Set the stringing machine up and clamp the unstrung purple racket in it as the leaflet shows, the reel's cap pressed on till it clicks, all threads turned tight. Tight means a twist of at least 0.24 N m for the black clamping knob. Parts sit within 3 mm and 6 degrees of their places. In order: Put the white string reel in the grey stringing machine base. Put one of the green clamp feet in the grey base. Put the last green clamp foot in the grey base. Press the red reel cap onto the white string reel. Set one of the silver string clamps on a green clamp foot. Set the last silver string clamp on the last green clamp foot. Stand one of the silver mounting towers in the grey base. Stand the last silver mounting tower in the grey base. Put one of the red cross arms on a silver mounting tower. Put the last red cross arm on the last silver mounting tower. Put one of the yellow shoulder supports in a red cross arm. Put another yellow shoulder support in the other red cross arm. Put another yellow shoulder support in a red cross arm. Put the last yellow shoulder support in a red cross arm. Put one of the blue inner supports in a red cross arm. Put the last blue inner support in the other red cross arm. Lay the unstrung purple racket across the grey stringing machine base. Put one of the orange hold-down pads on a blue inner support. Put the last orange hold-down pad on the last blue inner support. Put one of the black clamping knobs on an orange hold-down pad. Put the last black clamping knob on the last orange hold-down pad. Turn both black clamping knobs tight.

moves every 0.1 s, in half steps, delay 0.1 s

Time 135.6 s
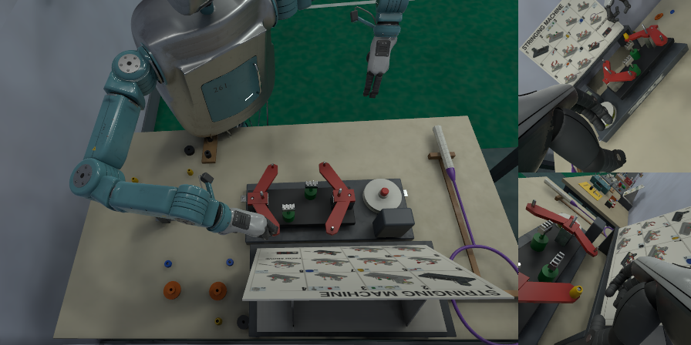C561 R479691308503600502598498482019t517523606i517571608m506544574e388660333 L565677411500600500516500599040t515481624i524426625m506426625e574644505

R417542439501504502500
R426542429501510502500
R440544421501522502500
R455542415499534503500
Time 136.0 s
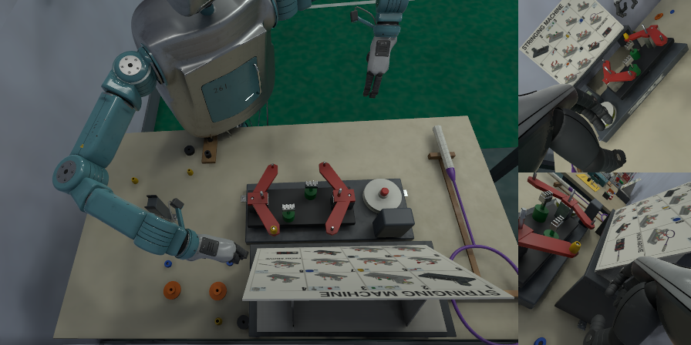C561 R461699295502600503598498479019t517523606i517571608m506544574e378661337 L565677411500600500516500599040t515481624i524426625m506426625e574644505

R468540410497538504500
R476540408497540502500
R481548410498540501500
R484560418498540501500
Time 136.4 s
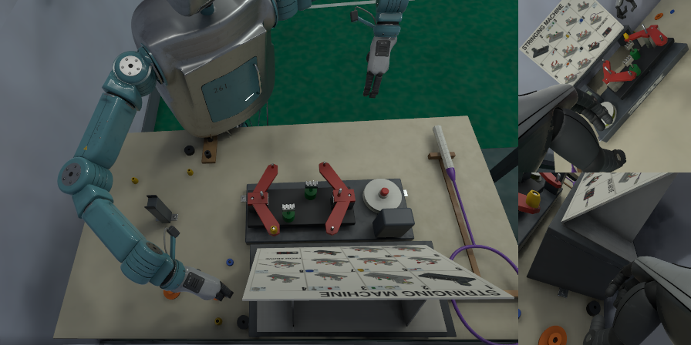C561 R453708276502600502589499455019t517523606i517571608m506544574e381663336 L565677411500600500516500599040t515481624i524426625m506426625e574644505

R489576435497538504500
R492586454497538504500
R499584473497534502500
R500570488497528502500e515520503
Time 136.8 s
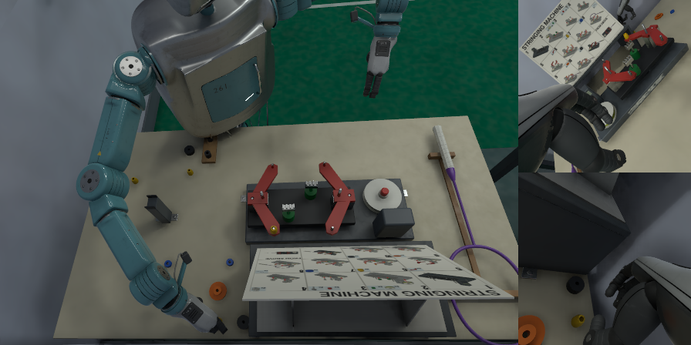C561 R450723262501600502573501432019t517523606i517571608m506544574e390668335 L565677411500600500516500599040t515481624i524426625m506426625e574644505

R503544496497516502500
hold
hold
hold
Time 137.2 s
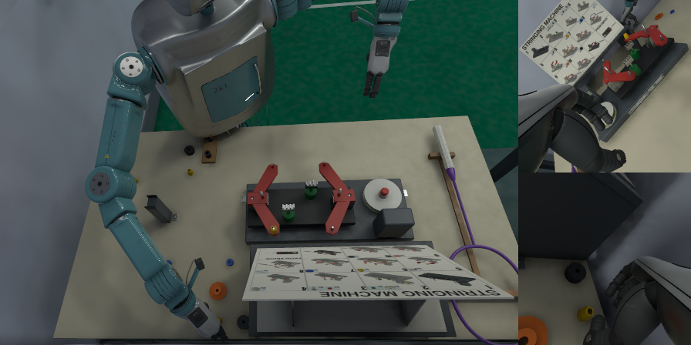C561 R450732260500600500564500423019t517523606i517571608m506544574e393671335 L565677411500600500516500599040t515481624i524426625m506426625e574644505

hold
R501528502t500502500i500497500
R501556502i500497499
R500562500i500498500
